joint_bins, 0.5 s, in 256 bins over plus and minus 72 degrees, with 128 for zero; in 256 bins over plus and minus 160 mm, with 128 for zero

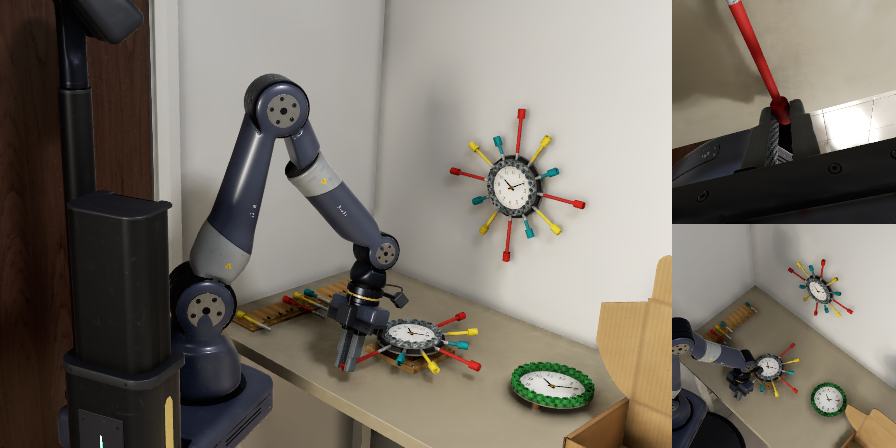R joints 49 26 113 -10 57 -20, 213 -222 841, -29 11 -95, -38 -93 1, 14. Torso joints 432. Camera -1163 -767 1607, 88 37 -31, 40 -92 4

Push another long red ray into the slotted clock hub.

127 130 124 129 130 128 23 128
